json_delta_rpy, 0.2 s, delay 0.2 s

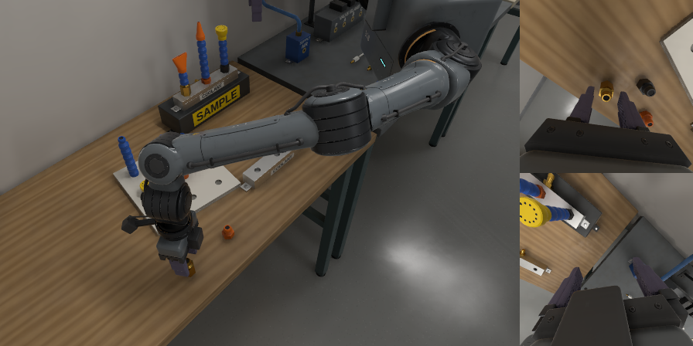R 380 -270 257, 0 0 -100, 0 -100 0, 94. L 607 452 59, 0 0 -100, -31 -95 0, 44. Base. Camera 489 891 804, -7 -67 -74, -99 11 -1

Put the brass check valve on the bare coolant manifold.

{"left": {"position": {"x": 0.1, "y": -0.1, "z": -11.1}}}
